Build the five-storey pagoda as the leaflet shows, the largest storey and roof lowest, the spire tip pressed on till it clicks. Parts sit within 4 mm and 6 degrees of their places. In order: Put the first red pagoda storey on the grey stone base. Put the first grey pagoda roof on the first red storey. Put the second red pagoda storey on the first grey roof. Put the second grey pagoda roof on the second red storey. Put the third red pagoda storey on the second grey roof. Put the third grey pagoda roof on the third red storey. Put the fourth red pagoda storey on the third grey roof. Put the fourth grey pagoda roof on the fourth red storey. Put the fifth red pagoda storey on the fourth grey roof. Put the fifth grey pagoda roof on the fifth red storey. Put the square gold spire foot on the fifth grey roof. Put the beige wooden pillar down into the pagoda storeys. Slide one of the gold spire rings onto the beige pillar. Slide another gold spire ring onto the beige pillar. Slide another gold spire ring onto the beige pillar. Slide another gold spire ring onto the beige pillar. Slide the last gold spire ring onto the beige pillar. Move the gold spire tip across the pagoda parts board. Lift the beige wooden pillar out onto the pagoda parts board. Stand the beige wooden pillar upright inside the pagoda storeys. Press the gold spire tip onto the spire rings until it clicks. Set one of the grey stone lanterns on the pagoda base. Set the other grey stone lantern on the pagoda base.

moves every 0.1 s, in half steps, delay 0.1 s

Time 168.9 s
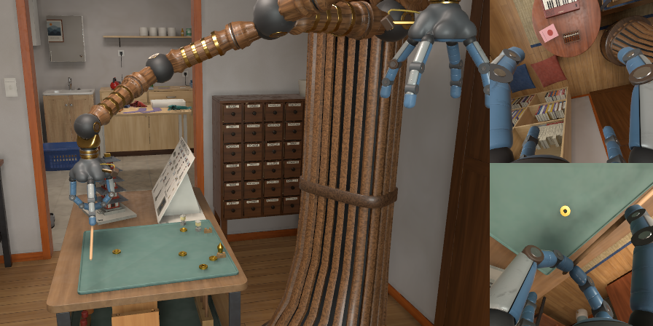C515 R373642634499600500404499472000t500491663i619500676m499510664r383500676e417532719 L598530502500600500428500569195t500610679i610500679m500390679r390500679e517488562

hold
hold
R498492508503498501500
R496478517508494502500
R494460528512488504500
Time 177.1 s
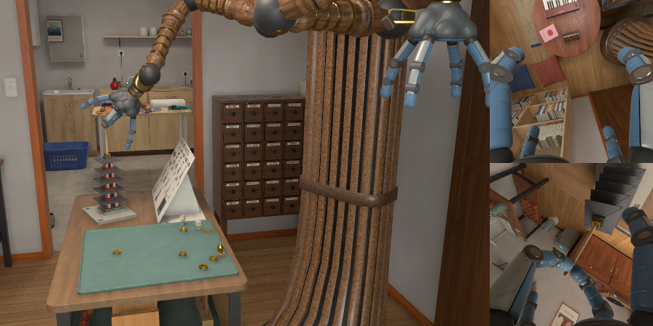C515 R360590728433574509489502401001t500490664i616500677m501510664r385500677e440463786 L598530502500600500428500569195t500610679i610500679m500390679r390500679e517488562

R496550500
R497544499
R498536501
R498530501499500498500
R497526499
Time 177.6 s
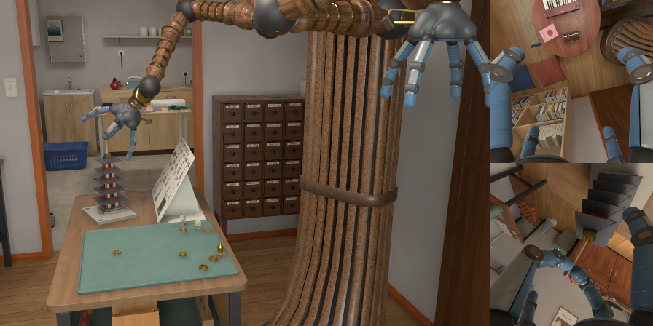C515 R361602728433574509489502401001t500490664i616500677m501510664r385500677e438475786 L598530502500600500428500569195t500610679i610500679m500390679r390500679e517488562

R497520499
R497512499
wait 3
Rt500503498m500495497
Rt500500501m500499500
Rt500499500m500501500
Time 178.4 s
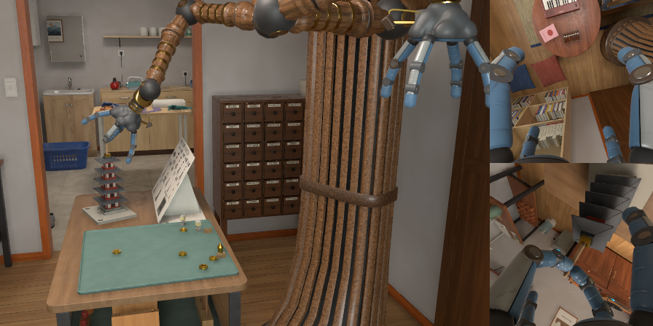C515 R361604728433574509489502401001t500490664i616500677m500510664r385500677e438478787 L598530502500600500428500569195t500610679i610500679m500390679r390500679e517488562

Rt500498500m501502500
Rt500497500m500503500
Rt500495500i509500496m500506500r491500496
Rt500491499i517500491m500510499r483500491
Rt500487499i517500490m500514499r483500490
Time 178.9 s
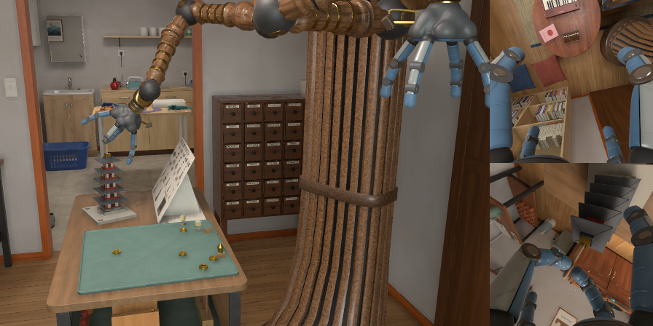C515 R361605728434574509489502401010t500485664i621500675m500514663r380500675e438478786 L598530502500600500428500569195t500610679i610500679m500390679r390500679e517488562

Rt500489499i516500489r484500489
Rt500494500i514500490r486500490
Ri511500492
Ri506500495r493500494
R496496500
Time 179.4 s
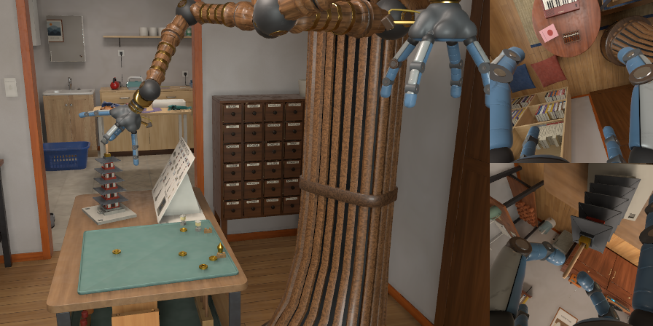C515 R361605728434574509489502401034t500473663i645500659m500527663r358500660e438478786 L598530502500600500428500569195t500610679i610500679m500390679r390500679e517488562

R496484500i502500498r497500498
R499472498e500466493
R501466494501500497500
R510472482500500496500
R521488466499502491500
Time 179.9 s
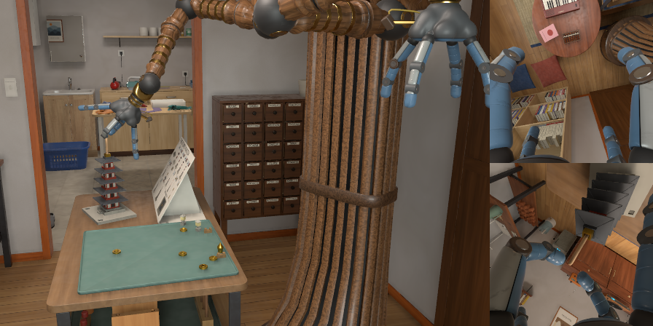C515 R361597727434575509489502401035t500473663i644500660m500527663r354500657e438471786 L598530502500600500428500569195t500610679i610500679m500390679r390500679e517488562

R533508447498502485500
R542522431497502481500e465494456
R544534420497502481500e465522463
R540544416497502481500e468552471
R532554416496502479500e461558453
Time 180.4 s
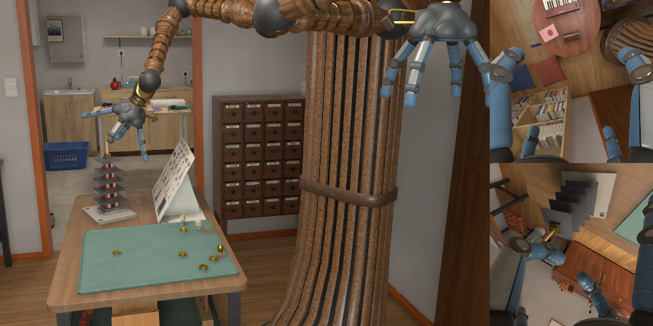C515 R373602709446584508487501401035t500473663i644500660m500527663r354500658e432471778 L598530502500600500428500569195t500610679i610500679m500390679r390500679e517488562

R525558416497502481500
R522560415497502481500
R518560416497502481500
R515564415497502483500
R513566416497502483500e468556426
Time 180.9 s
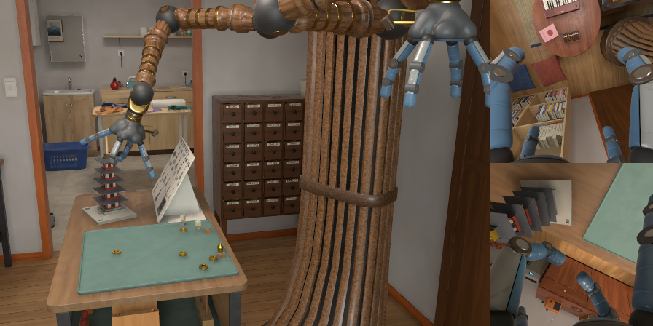C515 R381618686462592506485501401035t500473663i644500660m500527663r354500658e421486763 L598530502500600500428500569195t500610679i610500679m500390679r390500679e517488562

R513566419497502483500e472552425
R511566420497502483500e478554427
R511566420497502483500e483558428
R511566420497502483500e488558428
R510566418495500484500e493560429
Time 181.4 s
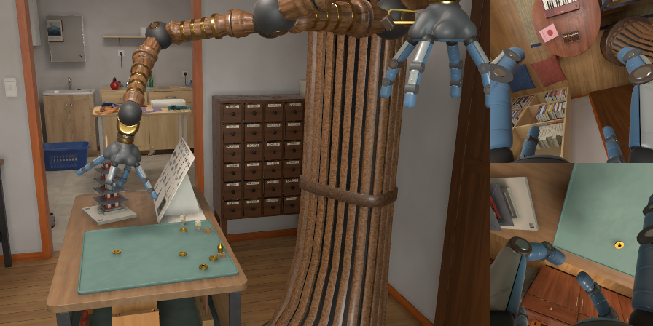C515 R385636663478597505483501402035t500473663i644500660m500527663r354500658e414502742 L598530502500600500428500569195t500610679i610500679m500390679r390500679e517488562

R510566418495500484500e497562424
R510566423496502486500
R512564424496502486500
R509558431497502488500
R508550441498502489500
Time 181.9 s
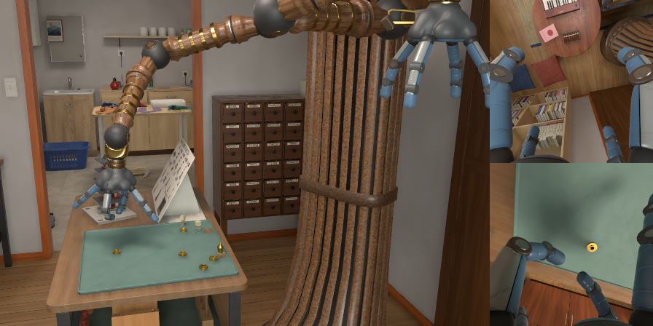C515 R389654640493600502481501402035t500473663i644500660m500527663r354500658e414520722 L598530502500600500428500569195t500610679i610500679m500390679r390500679e517488563

R506542454497500492500
R504538465497500495500e511528458
R501530476497500495500
R500520486
R500514496
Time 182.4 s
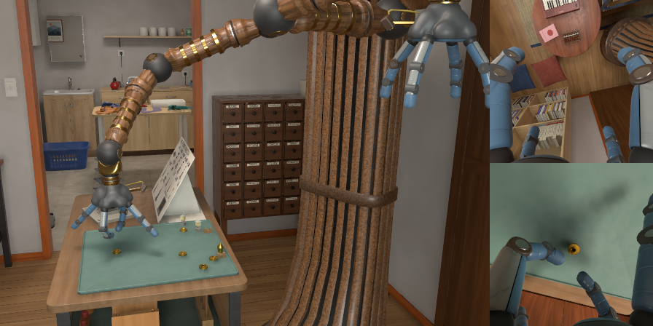C515 R391664629500600501481501402035t500473663i644500660m500527663r354500658e418531708 L598530502500600500428500569195t500610679i610500679m500390679r390500679e517488563

hold
hold
R498500501
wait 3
R501500502
hold
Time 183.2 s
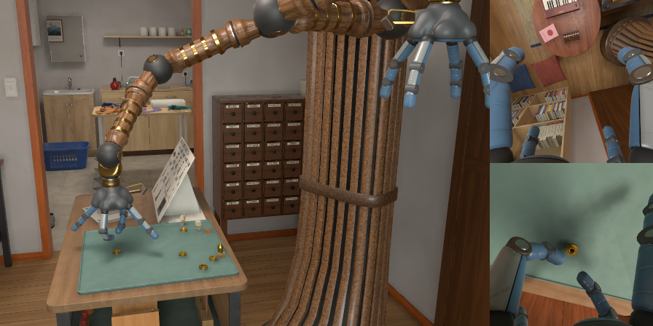C515 R391665629500600500481500402035t500473663i644500660m500527663r354500658e418532707 L598530502500600500428500569195t500610679i610500679m500390679r390500679e517488563

hold
hold
R501512502
R501526502
R501542502
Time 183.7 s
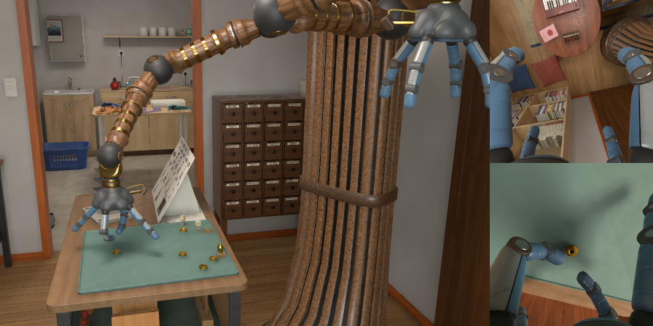C515 R392666629500600500481500402035t500473663i644500660m500527663r354500658e418533707 L598530502500600500428500569195t500610679i610500679m500390679r390500679e517488563

R500550504500502500500
R499548503e514526482
R500540500498500501500e512520481
R498528501
R499520503
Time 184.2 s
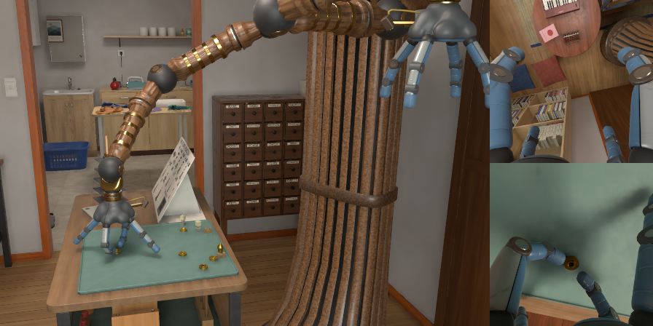C515 R392678629500600500480500402035t500473663i644500660m500527663r354500658e423541702 L598530502500600500428500569195t500610679i610500679m500390679r390500679e517488563

hold
hold
hold
hold
R498502501t500505500i502500498m500495500
hold
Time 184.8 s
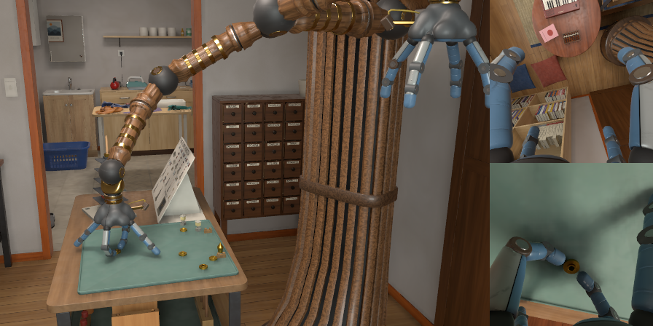C515 R392679629500600500480500402034t500473663i644500660m500527663r354500658e423542702 L598530502500600500428500569195t500610679i610500679m500390679r390500679e517488563

Rt500505500m500495500
Rt500505500m500495500
Rt500505500m500495500
Rt500505500m500495500
Rt500502498m500497498
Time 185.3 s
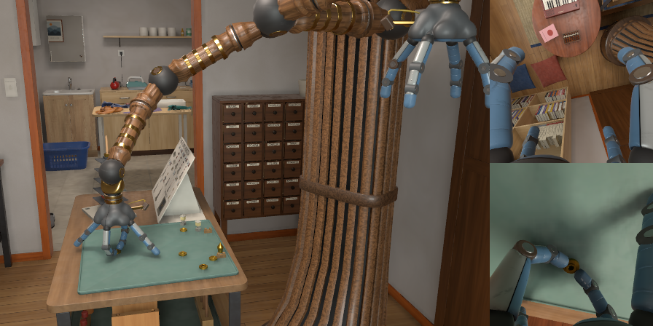C515 R392679629500600500480500402021t500480664i643500661m500521664r354500658e423542702 L598530502500600500428500569195t500610679i610500679m500390679r390500679e517488563

Rt500503496i500500499m500495495r503500503
R498496501i497500502r506500505
R498482501t500505497i497500503m499493496r507500506
R498466501i498500502r507500506
R499458503t500506497i498500501m499492496r508500506
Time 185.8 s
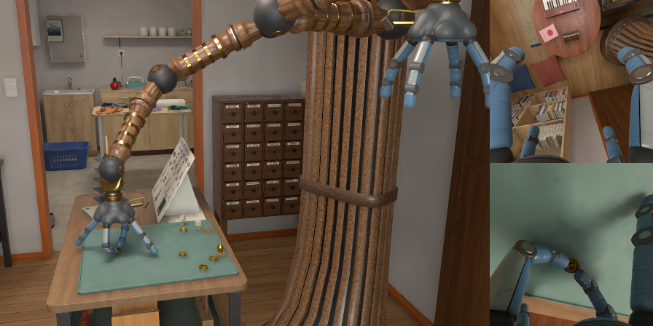C515 R392676629500600500480500402019t500481663i637500665m500520663r360500663e422541703 L598530502500600500428500569195t500610679i610500679m500390679r390500679e517488563

R499462503i495500503m499491495r507500505e483468511
R498472501i496500503r506500504
R498486501i499500501m499491494r507500505
R498496501r508500505
Rr505500503
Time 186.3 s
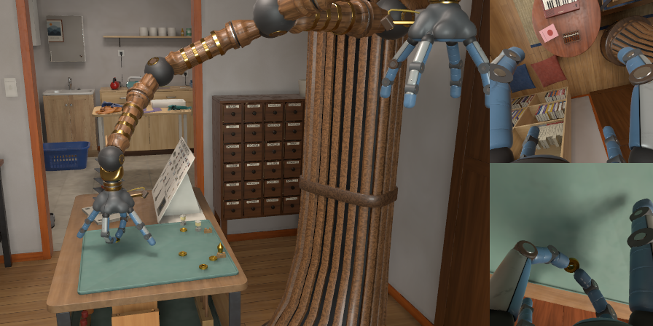C515 R392668629500600500480500402019t500481663i630500671m500520663r371500671e419534707 L598530502500600500428500569195t500610679i610500679m500390679r390500679e517488563

hold
Ri499500500r502500501
R499496506
R496486512
R489474528i495500503r503500501
R484462546499502498500i493500504
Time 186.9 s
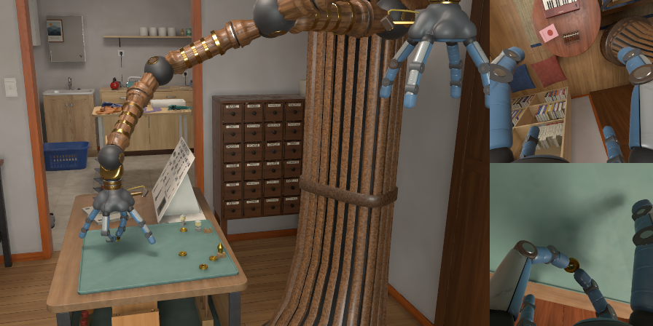C515 R391666630500600500480500402019t500481663i628500671m500520663r376500674e418533708 L598530502500600500428500569195t500610679i610500679m500390679r390500679e517488563

R478452563r503500501e484456564
R476444574r504500502e483448567
R473438581502502499500i497500501r504500502e490442577
R473436581e495444579
R473438581499502498500i497500501r503500501e498446577
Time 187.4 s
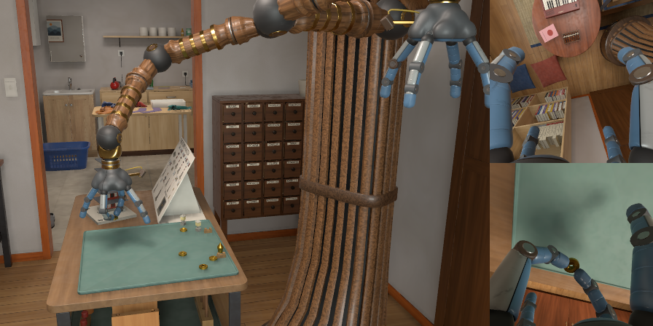C515 R386652647500600500479500402019t500481663i621500675m500520663r382500676e415521727 L598530502500600500428500569195t500610679i610500679m500390679r390500679e517488563

R473438581499504498500i496500501e503446576
R473438581e506448570
R472438579501502497500e509450563
R472438579e513450563
R470438580501502497500e517446565
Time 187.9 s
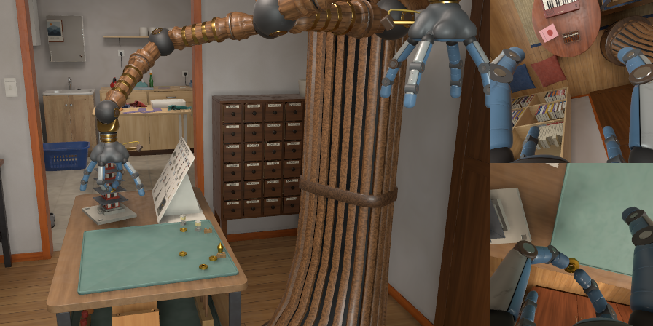C515 R378632671500600499476499403019t500481663i616500677m500520663r385500677e417504752 L598530502500600500428500569195t500610679i610500679m500390679r390500679e517488562

R473438581e518450559
R473438581501502497500e523454559
R470438580e526450557
R471440582500502500500e527450554
R471440582500504500500e527454551
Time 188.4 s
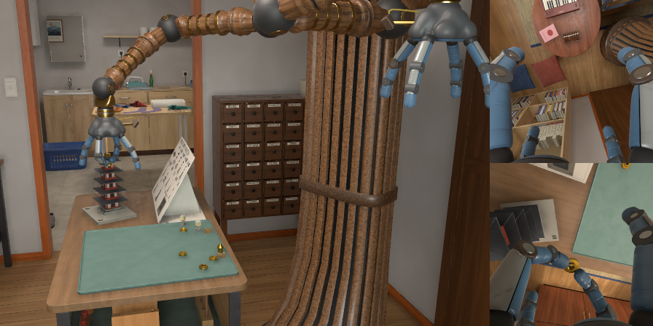C515 R372616691501600499475499403019t500481663i616500676m500520663r385500677e423493765 L598530502500600500428500569195t500610679i610500679m500390679r390500679e517487562

R472440579e530460547 Le504504495
R471438577e528456541
R474444575501502497500
R476448567
R477456562
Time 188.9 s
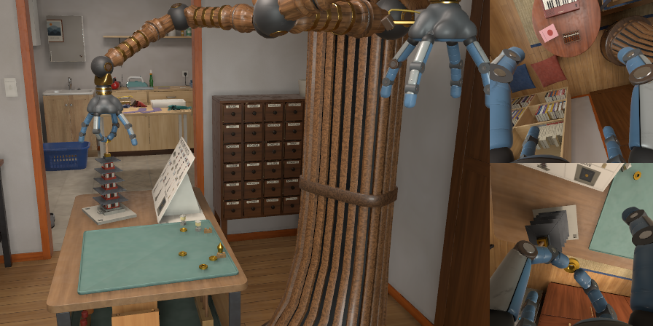C515 R365599713501600499473499404019t500481663i616500676m500520663r385500677e431482779 L598530502500600500428500569195t500610679i610500679m500390679r390500679e517488562

R478466552500502500500
R483478544e514480515
R486490530
R488504519
R494510509
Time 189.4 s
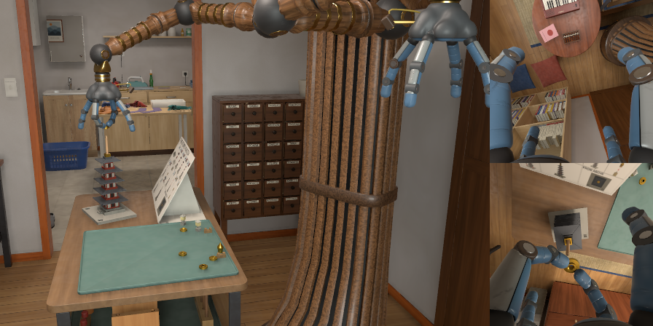C515 R361589727501600498472499404019t500481663i616500676m500520663r385500677e436477784 L598530502500600500428500569195t500610679i610500679m500390679r390500679e517488562

R495508503
hold
R497504499
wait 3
R494506499
hold
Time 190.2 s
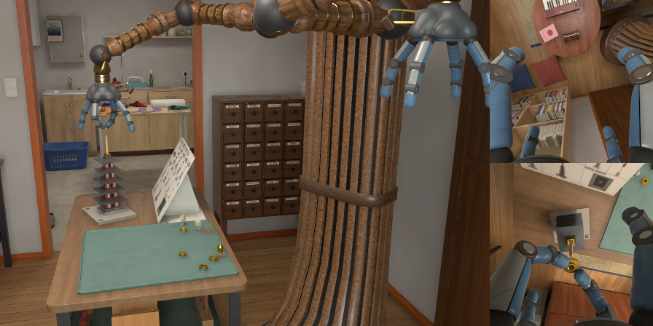C515 R360590728501600499472499404019t500481663i616500676m500520663r385500677e436478784 L598530502500600500428500569195t500610679i610500679m500390679r390500679e517488562

hold
hold
R497512499
R497522499501500497500
R497528499
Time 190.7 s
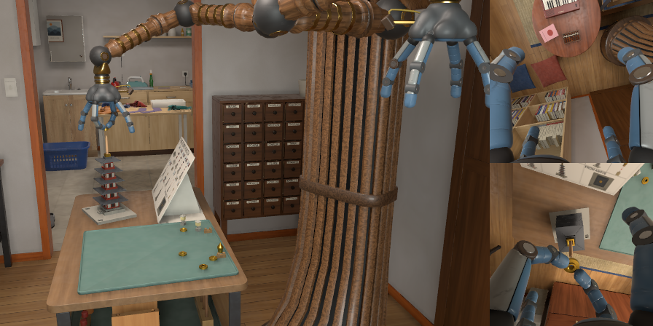C515 R360592728501600499472499404019t500481663i616500676m500520663r385500677e436479784 L598530502500600500428500569195t500610679i610500679m500390679r390500679e517488562

R496530500i500500501m499490493
R496528500
R497526499e494510494
R497534499e493510493
R497544499e493518493
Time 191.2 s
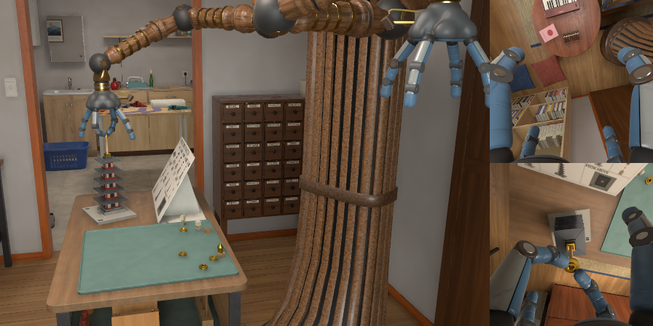C515 R360599728502600499472499404019t500481664i616500677m500520663r385500677e434484783 L598530502500600500428500569195t500610679i610500679m500390679r390500679e517488562

R496554500e494528494
R497558499e496534493 Le501502494
R497552499e496526493
R497544502
R497532499
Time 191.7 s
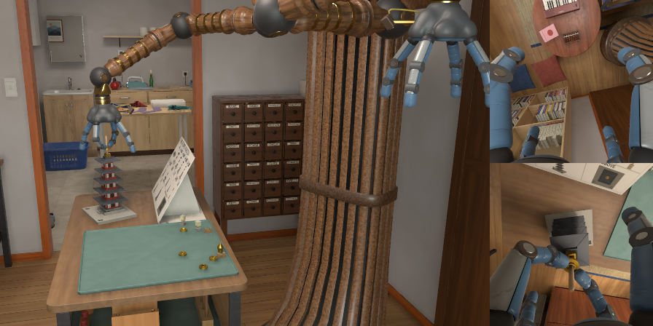C515 R360612728502600499472500404019t500481664i616500677m500520663r385500677e432492781 L598530502500600500428500569195t500610679i610500679m500390679r390500679e517488562

R497518499
R496510500
hold
hold
hold
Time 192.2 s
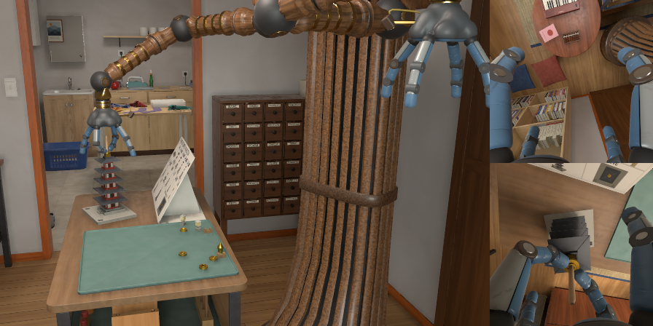C515 R360615727502600499472499404019t500481663i616500677m500520663r385500677e432495780 L598530502500600500428500569195t500610679i610500679m500390679r390500679e517488562

hold
Rt500504497m499493495
Rt500501499m500498498
Rt500499500m500501500
Rt500498500m500502500
Rt500497500m500502500
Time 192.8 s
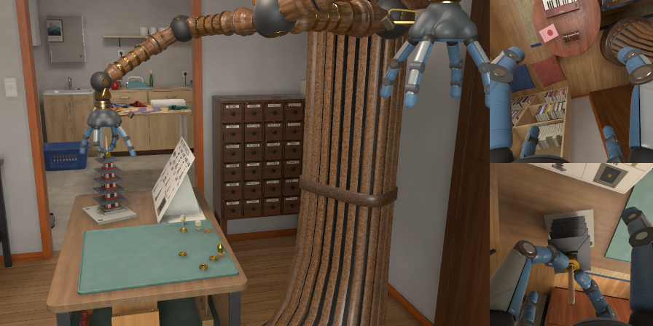C515 R360616728502600499472499404019t500481663i616500677m500520663r385500677e432495780 L598530502500600500428500569195t500610679i610500679m500390679r390500679e517488562

Rt500497500m500503500
Rt500494500i511500494m500506500r488500494
Rt500494500i517500491r481500489
Rt500496500i523500486r477500486
Rr482500488
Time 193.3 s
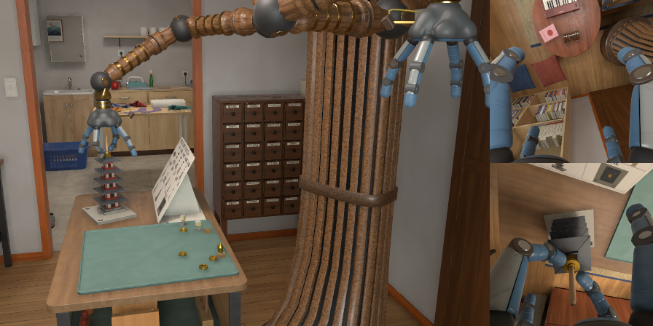C515 R360616728502600499472499404032t500474663i625500673m500525662r375500672e432495780 L598530502500600500428500569195t500610679i610500679m500390679r390500679e517488562

R497500499i510500492r488500491
R497490499i506500495
R497474499i505500496r498500498
R497454502i505500496r497500497
R499440498e506454510 Le501500497
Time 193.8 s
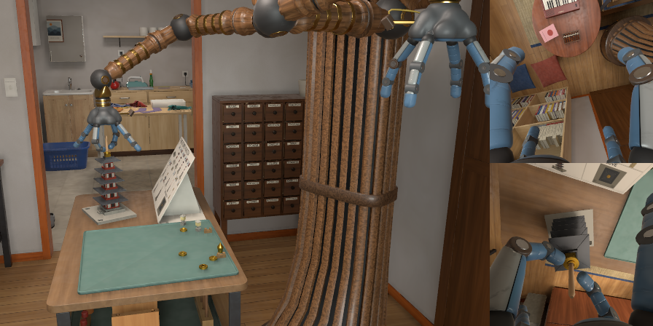C515 R360612728502600499472499404035t500473663i642500661m500527663r357500660e432493781 L598530502500600500428500569195t500610679i610500679m500390679r390500679e517488562

R506444494499502498500i502500498r496500496e504454507
R514458484
R529484470i501500499r496500496
R546510457500502500500
R558530445e497494495
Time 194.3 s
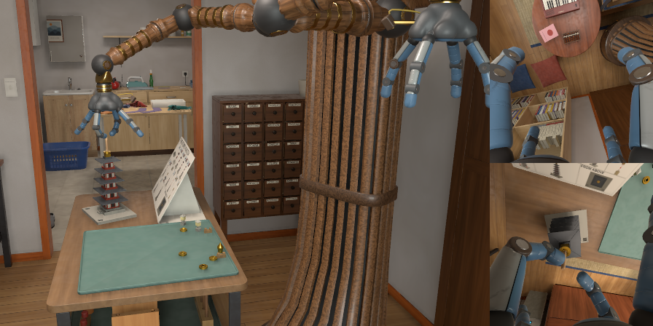C515 R364599724502600499471499404035t500473663i646500658m500527663r357500660e434483783 L598530502500600500428500569195t500610679i610500679m500390679r390500679e517488562

R566546440502504499500e489504486
R568554436e489514486
R568556436499504498500e488524484 Le501494494
R568556436e483526480
R568554436500502500500
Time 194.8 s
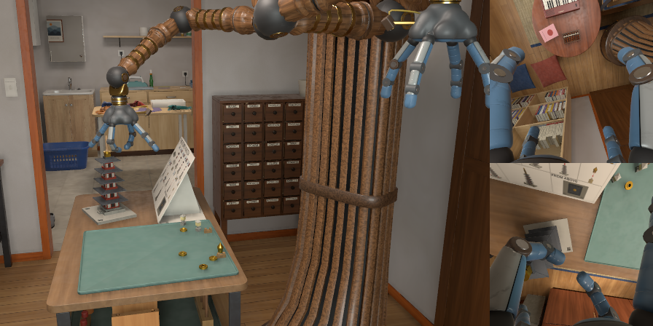C515 R383611707502600499468500405035t500473663i646500658m500527663r357500660e432486780 L598530502500600500428500569195t500610679i610500679m500390679r390500679e517488562

R569558438500504500500
R569556438
R572558441500502500500e482544467
R573558443500504500500e482546464
R573560447500504500500e486552466
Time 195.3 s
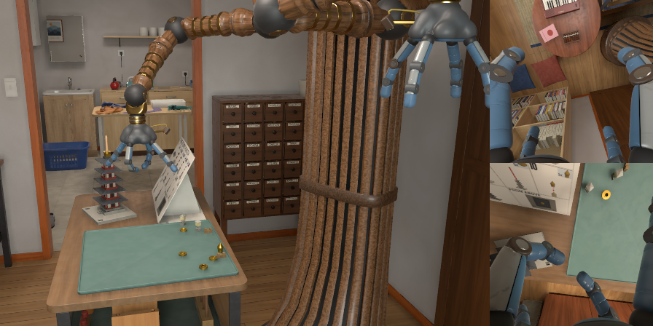C515 R403626690501600500465500406035t500473663i646500658m500527663r357500660e427497772 L598530502500600500428500569195t500610679i610500679m500390679r390500679e517488562

R575562450
R578564458500502500500
R578566470500504500500
R578568484
R574568498500502500500
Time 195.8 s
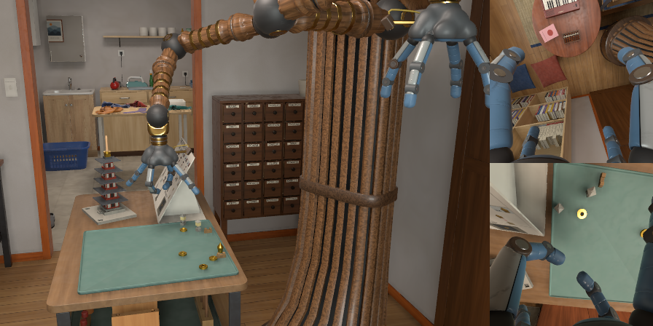C515 R425643678501600500462500408035t500473663i646500658m500527663r357500660e426515764 L598530502500600500428500569195t500610679i610500679m500390679r390500679e517487562

R561564504
R548560505498502501500e517550494
R532554506
R518548503
R507536500
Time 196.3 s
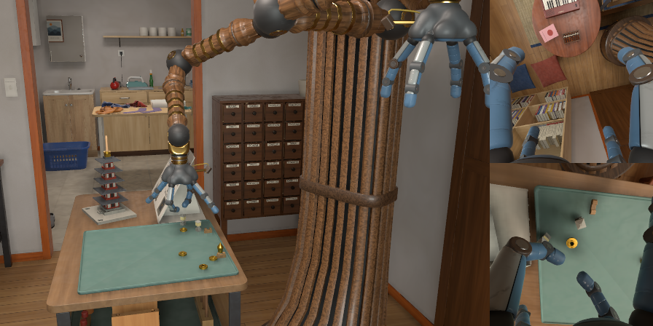C515 R441661678500600500460500408035t500473663i646500658m500527663r357500660e431532763 L598530502500600500428500569195t500610679i610500679m500390679r390500679e517488562

R501522502
R498512501
hold
hold
hold
